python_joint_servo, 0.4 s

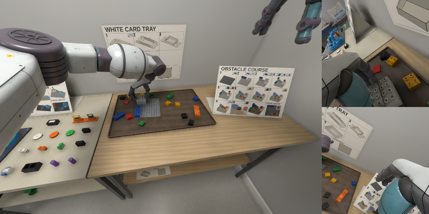R joints 135 63 -55 118 -94 106 -129, 600 -296 468, 0 0 -100, 100 0 0, 119, tips 21 -14 152, 30 130 154, 6 130 155. L joints 132 20 -114 75 85 -103 147, 849 161 61, 0 0 -100, 10 -99 0, 58, tips 21 -19 153, 30 -97 155, 6 -97 154. Torso joints 346. Base. Head 2 41. Camera 245 3 503, 75 2 -66, 3 -100 0
right.servo_j([2.350, 1.105, -0.959, 2.067, -1.645, 1.846, -2.251])
right.gripper.move(0.119)
right.move_thumb(0.021, -0.014, 0.152)
right.move_index(0.030, 0.130, 0.154)
right.move_middle(0.006, 0.130, 0.155)
left.servo_j([2.310, 0.355, -1.998, 1.307, 1.478, -1.806, 2.566])
left.gripper.move(0.058)
left.move_thumb(0.021, -0.019, 0.153)
left.move_index(0.030, -0.097, 0.155)
left.move_middle(0.006, -0.097, 0.154)
torso.move(0.346)
base.move(0.000, 0.000, 0.000)
head.move(0.032, 0.720)

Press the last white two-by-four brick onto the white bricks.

right.servo_j([2.344, 1.105, -0.963, 2.066, -1.649, 1.842, -2.251])
left.servo_j([2.294, 0.347, -2.018, 1.291, 1.478, -1.780, 2.566])
left.gripper.move(0.043)
left.move_thumb(0.022, -0.047, 0.148)
left.move_index(0.029, -0.078, 0.152)
left.move_middle(0.006, -0.087, 0.152)
torso.move(0.348)
